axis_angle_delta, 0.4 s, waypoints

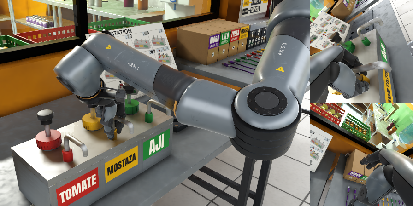R 431 -397 465, -1 0 -100, 90 -43 -1, 96, tips 17 -13 122, 29 106 123, 6 107 125, -18 107 121. L 398 414 145, 0 -3 -100, -31 95 -3, 12, tips 17 -32 123, 25 -60 124, 6 -61 124, -13 -42 57. Base. Camera -67 908 543, 51 -74 -43, -82 -58 3

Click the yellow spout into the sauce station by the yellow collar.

right position: 0.1 0.2 0.0; ring: 0.0 0.0 0.0
left position: -0.1 0.1 0.6; rotation: -0.71 0.70 0.11 0.3; gripper: 0.0; thumb: 0.3 -2.5 -0.9; index: -0.1 1.1 -0.4; middle: 0.0 1.3 -0.6; ring: 0.0 0.1 0.1
base: 0.0 0.0 0.0
